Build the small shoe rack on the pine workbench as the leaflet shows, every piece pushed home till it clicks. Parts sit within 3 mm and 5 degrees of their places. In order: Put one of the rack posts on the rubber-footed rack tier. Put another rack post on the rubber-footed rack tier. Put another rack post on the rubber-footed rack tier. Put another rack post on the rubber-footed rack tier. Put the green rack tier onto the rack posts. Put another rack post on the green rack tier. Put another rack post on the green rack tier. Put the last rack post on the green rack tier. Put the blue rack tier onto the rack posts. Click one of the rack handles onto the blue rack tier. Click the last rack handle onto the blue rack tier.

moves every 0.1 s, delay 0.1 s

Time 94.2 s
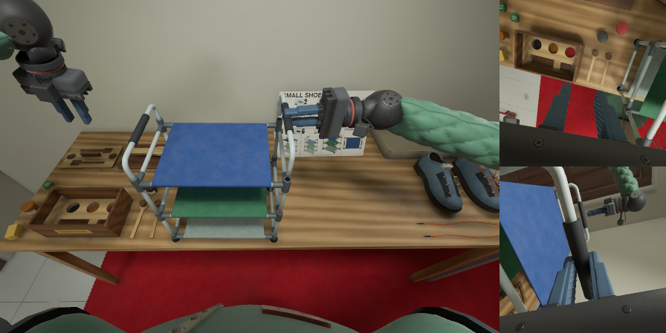C551 R520582353400510500490400501017e682583287 L393588358485599505599515499030e308544271 E500550

hold
hold
hold
R501502498
R501504497
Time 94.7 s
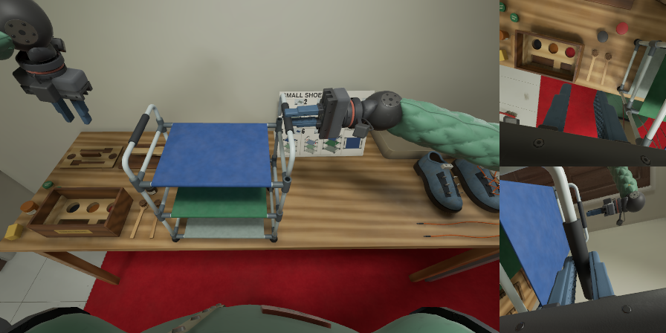C551 R520582353400509500491400500017e682584286 L393588358485599505599515499030e308544271 E500550

R501505496
R501506496499501501500e498509498
R501506497e497510499
R501506498e497509500
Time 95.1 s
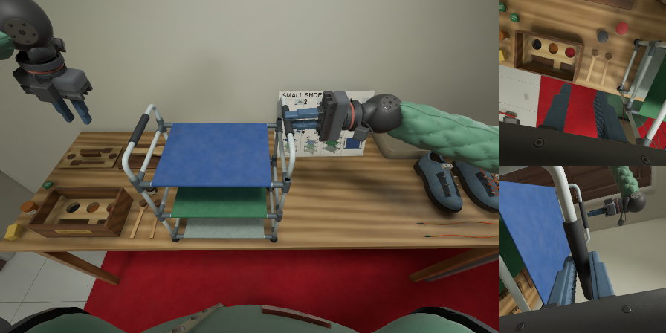C551 R520584352400508501492400500017e682586285 L393588358485599505599515499030e308544271 E500550

R501506499e497507501
R500507499e497508501
R500507499e497508502
R501507499e498507501
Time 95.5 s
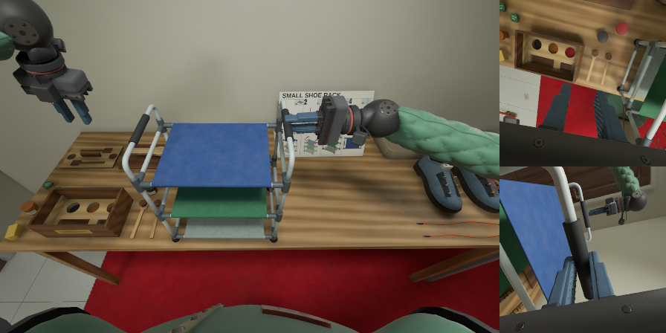C551 R520587352400508501492400500017e681589284 L393589358485599505599515499030e308544271 E500550

R501506498e497507501
R500506498e497507501
R500507498e497508501
R500507499e497507502
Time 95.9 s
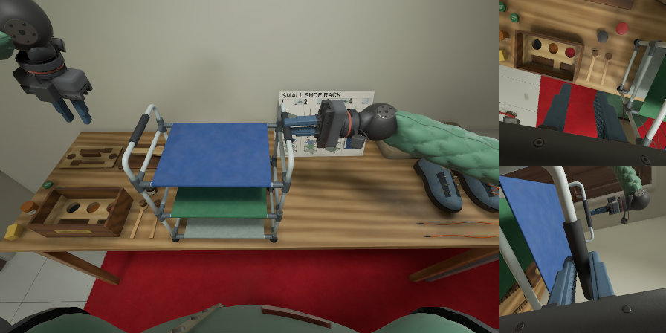C551 R520589352400508501492400500017e681591283 L393588358485599505599515499030e308544271 E500550

R500507499e497507502
R500505498e496507502
hold
hold
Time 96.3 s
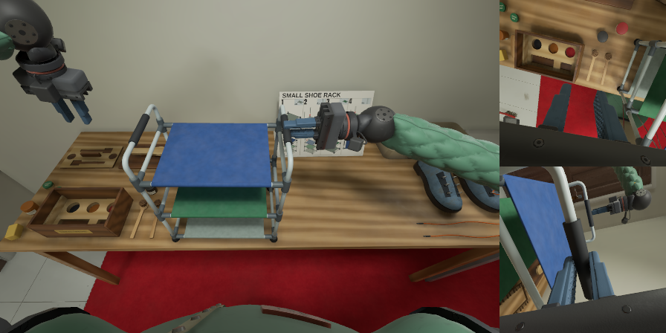C551 R520590352400507501493400500017e680594283 L393588358485599505599515499030e308544272 E500550

hold
R500502498500499499515
R500500498500499499521e498504503
hold
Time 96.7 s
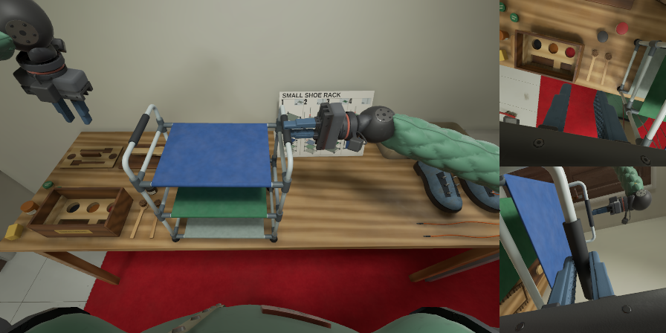C551 R520591352400508501492400500017e680594283 L393589358485599505599515499030e308544271 E500550

R501500499500500500500
hold
R502500498
R508499498e500504495
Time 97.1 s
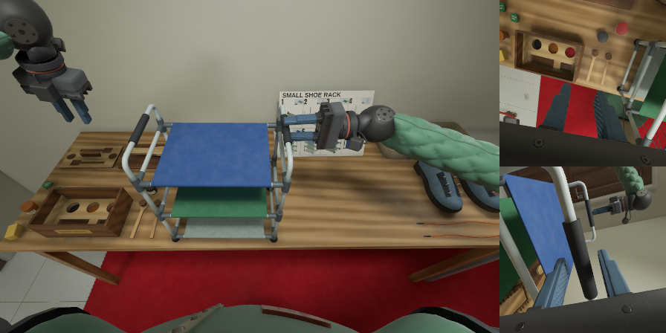C551 R520590352400508501492400500038e680595283 L393588358485599505599515499030e308544271 E500550

R517498499e504505486
R533494499
R547489498
R554485498e519471462
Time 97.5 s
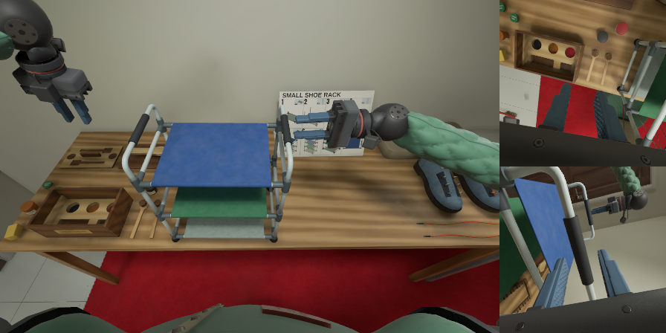C551 R530588352400508501492400500038e683595276 L393588358485599505599515499030e308544271 E500550

R550483498e517468467
R537485499e510479477
R524490500e504494486
R511496500e501501495
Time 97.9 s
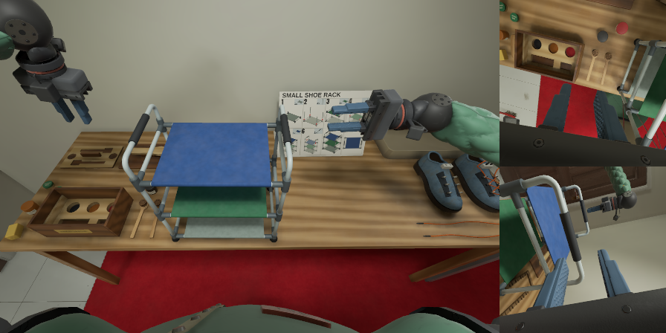C551 R548582352400508501492400500038e690582262 L393588358485599505599515499030e308544272 E500550

R504500499e499505500
Re499504502
R500500498
hold
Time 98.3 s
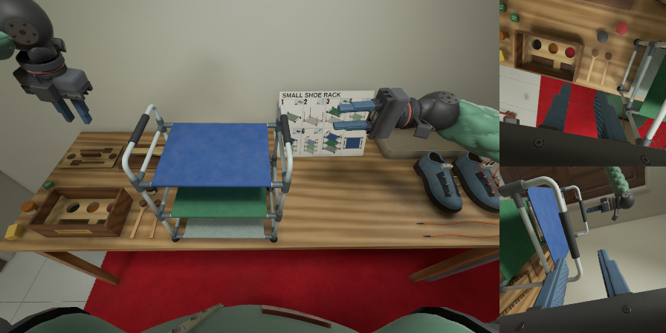C551 R549581352400508501492400500038e690582259 L393588358485599505599515499030e308544272 E500550

hold
hold
hold
hold
